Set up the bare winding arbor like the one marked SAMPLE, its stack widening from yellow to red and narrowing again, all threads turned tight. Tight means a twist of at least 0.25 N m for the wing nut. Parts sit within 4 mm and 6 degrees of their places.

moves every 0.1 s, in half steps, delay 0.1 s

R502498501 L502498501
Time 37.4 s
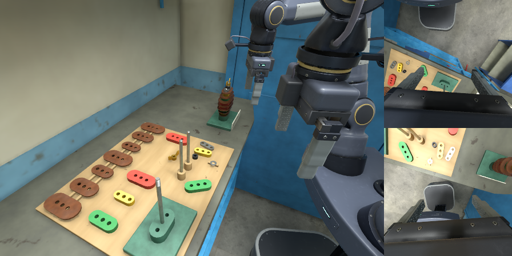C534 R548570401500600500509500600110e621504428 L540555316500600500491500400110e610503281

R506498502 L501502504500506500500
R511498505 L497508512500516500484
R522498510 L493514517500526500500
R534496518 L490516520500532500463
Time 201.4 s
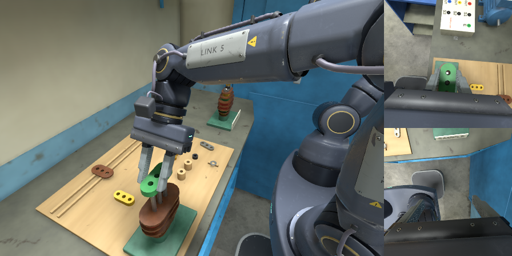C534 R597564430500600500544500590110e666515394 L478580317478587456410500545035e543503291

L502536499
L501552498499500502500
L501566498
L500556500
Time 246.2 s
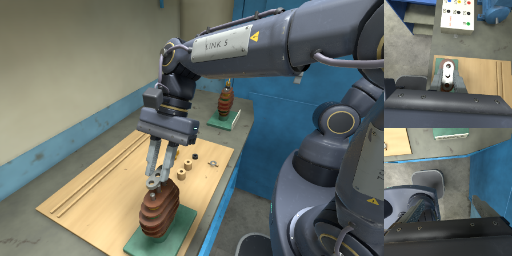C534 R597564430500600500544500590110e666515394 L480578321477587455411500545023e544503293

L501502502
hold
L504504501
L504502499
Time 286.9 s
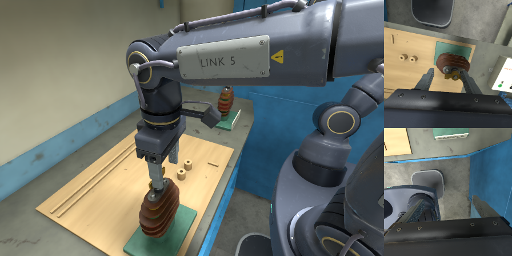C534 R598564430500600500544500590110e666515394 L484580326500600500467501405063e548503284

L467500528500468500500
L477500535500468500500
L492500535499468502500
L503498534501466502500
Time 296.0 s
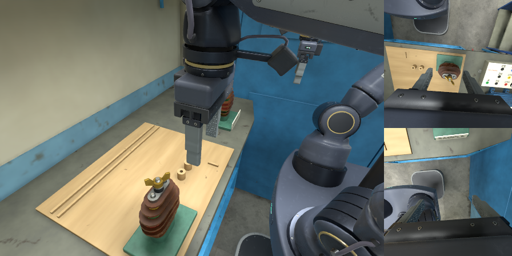C534 R597564430500600500544500590110e666515394 L503554316500600500457500410070e562505266

hold
hold
hold
hold
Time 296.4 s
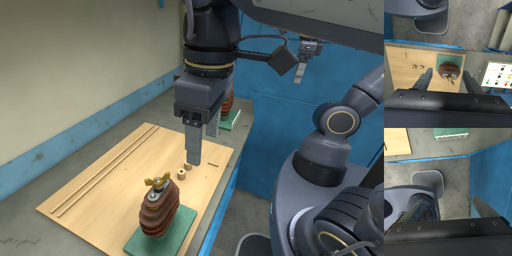C534 R597564430500600500544500590110e666515394 L503554316500600500457500410070e562505266

done
